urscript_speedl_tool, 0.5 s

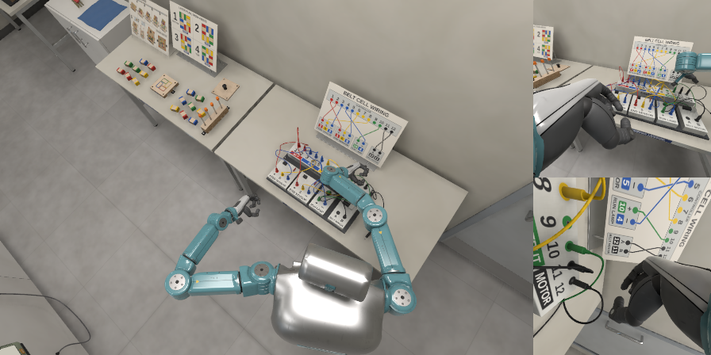R 300 1405 574, 75 54 -38, 46 -1 89, 8, tips 17 28 106, 18 60 106, 6 43 73. L -203 1326 425, 71 71 -5, -7 0 -100, 9, tips 18 -30 106, 18 -64 108, 6 -43 74. Base. Camera 2387, -12 91 39, 99 13 0

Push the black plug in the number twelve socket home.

speedl(in_tool([0.037, 0.000, 0.047, 0.00, -0.02, 0.00]), a=5) # right
rq_move(234) # right
set_thumb([0.000, 0.000, 0.000]) # right
set_index([0.001, 0.000, -0.001]) # right
set_middle([0.000, 0.000, 0.000]) # right
speedl(in_tool([0.000, 0.000, 0.000, 0.00, 0.00, 0.00]), a=5) # left
rq_move(232) # left
set_thumb([0.000, 0.000, 0.000]) # left
set_index([0.000, 0.000, 0.000]) # left
set_middle([0.000, 0.000, 0.000]) # left
set_base([0.000, 0.000, 0.000])
